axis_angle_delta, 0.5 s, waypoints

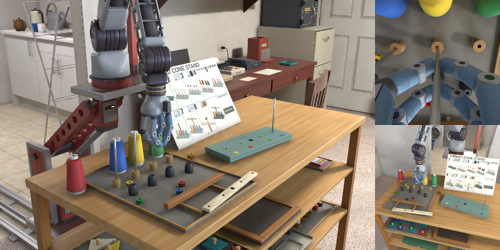R 684 -232 109, 0 0 -100, 1 100 0, 1, tips 18 -8 146, 18 9 146, -18 6 146, -18 -6 146. Base. Camera 1521 -1093 564, -61 73 -32, 77 64 0

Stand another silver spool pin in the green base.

position: 2.7 8.1 4.4; rotation: 0.46 0.88 0.09 0.1; gripper: 0.0; thumb: 0.0 0.7 -0.3; index: 0.0 -1.0 -0.4; middle: 0.0 -0.8 -0.4; ring: 0.0 0.8 -0.4
base: 0.0 0.0 0.0
